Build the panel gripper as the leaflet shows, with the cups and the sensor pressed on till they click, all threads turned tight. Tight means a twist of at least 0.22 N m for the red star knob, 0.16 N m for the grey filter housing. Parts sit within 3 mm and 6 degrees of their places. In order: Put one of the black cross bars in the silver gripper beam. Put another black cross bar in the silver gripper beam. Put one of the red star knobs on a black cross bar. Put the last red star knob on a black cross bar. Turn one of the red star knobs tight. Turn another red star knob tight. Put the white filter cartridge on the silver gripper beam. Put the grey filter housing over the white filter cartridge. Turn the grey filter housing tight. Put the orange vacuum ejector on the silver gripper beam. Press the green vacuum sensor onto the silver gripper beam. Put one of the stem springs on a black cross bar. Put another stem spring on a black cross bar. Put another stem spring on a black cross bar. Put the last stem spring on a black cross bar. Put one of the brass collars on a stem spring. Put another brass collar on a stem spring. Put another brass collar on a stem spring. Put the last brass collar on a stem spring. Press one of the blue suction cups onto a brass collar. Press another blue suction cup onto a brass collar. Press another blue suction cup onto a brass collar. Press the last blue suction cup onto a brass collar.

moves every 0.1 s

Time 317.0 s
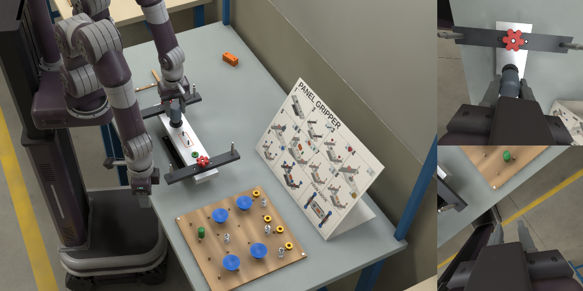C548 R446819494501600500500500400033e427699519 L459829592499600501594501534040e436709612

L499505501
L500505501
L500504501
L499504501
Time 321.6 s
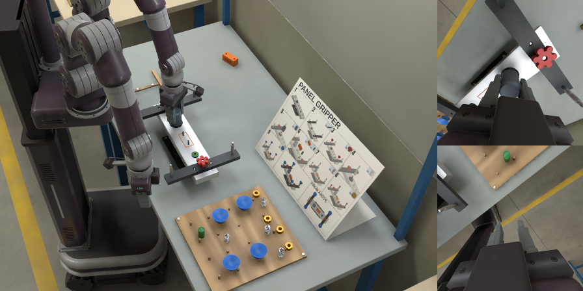C548 R445819494501600500500500400033e427699519 L459834592499600501546500589040e438713611

hold
hold
hold
L499499501500500500500
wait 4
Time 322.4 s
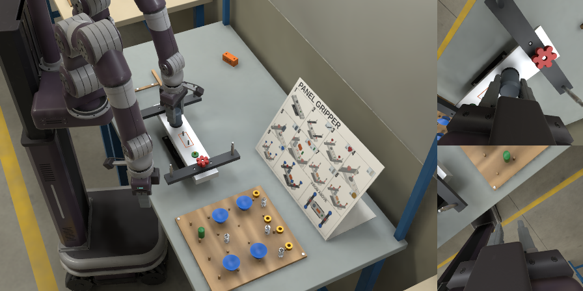C548 R446819494501600500500500400033e427699519 L459834592499600500547500588040e438713611

L499499501500500500515
hold
hold
hold
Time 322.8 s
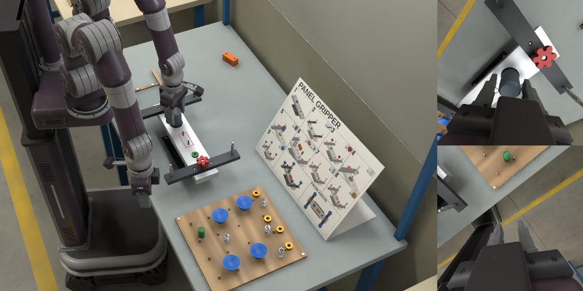C548 R446819494501600500500500400033e427699519 L459834592499600501547500588055e438713611

L500500501500495500500
L500500501500487500500
L499500501500475500500
L499500501500462500500
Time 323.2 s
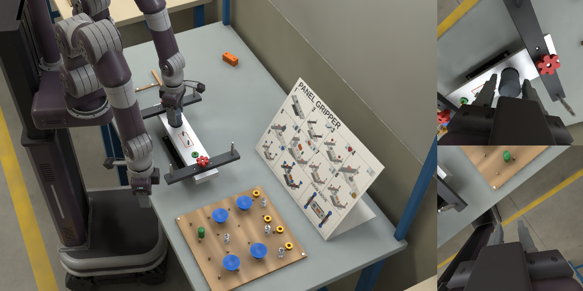C548 R446819494501600500500500400033e427699519 L459834592499600501520500598055e438713611

L499500501500453500500
L500499500500450499500
L499499501500450499500
L499499501500450500500
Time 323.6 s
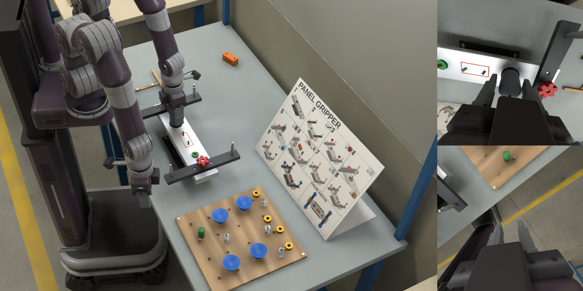C548 R446819494501600500500500400033e427699519 L459834592500600500448499586055e438713611

L499499501500450500500
L499499501500449500500
L499500501500450500500
L499500501500450500500
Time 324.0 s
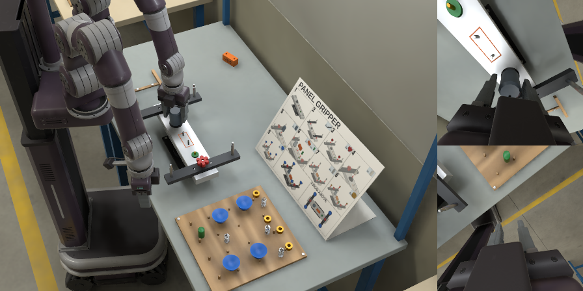C548 R446819494501600500500500400033e427699519 L459835592500600501404499526055e438713611

L499499501500450500500
L500499500500450500500
L499499501500450500500
L499499501500450500500
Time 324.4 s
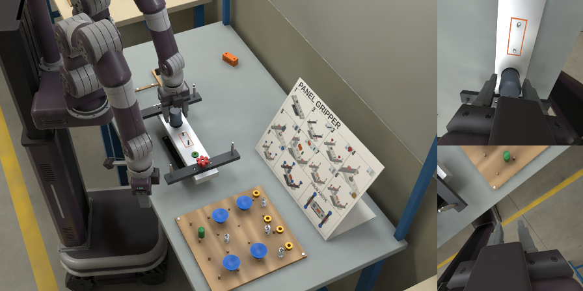C548 R446819494501600500500500400033e427699519 L459834592499600501412500452055e438713611

L499500501500450500500
L499500501500449500500
L499499501500449500500
L499499501500450500500
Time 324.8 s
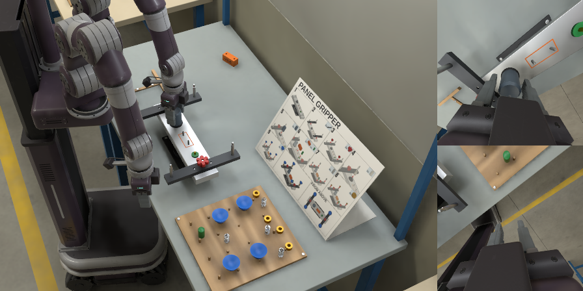C548 R446819494501600500500500400033e427699519 L459834592499600501470501405055e438714611

L499499501500450500500
L499499501500450500500
L500499500500450500500
L500500500500450499500
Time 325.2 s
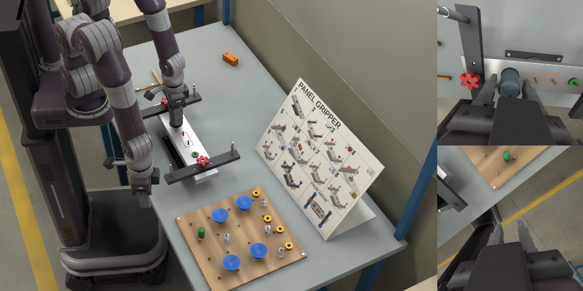C548 R446819494501600500500500400033e427699519 L459834592499600501535502406055e438714611

L499500501500450499500
L499499501499450500500
L499499501499461500500
L499499501500481500500
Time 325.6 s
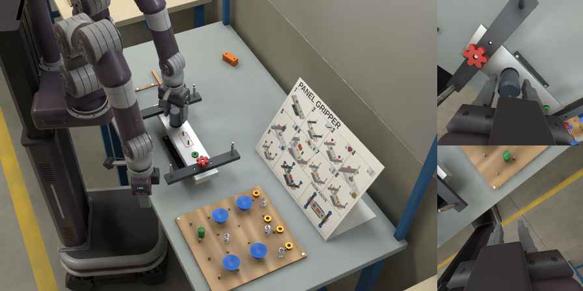C548 R446819494501600500500500400033e427699519 L459834592499600500587501451055e438714611

hold
hold
L499500501500501500460
L499500501500500500460
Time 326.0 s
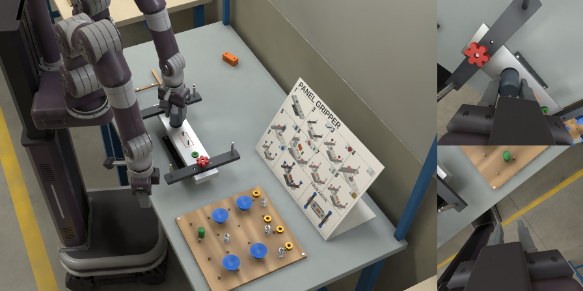C548 R446819494501600500500500400033e427699519 L459835592499600501589502454043e438714611

L499499501500500500460
L500499501500500500490
L500499501500512499490
L500499501499533499490
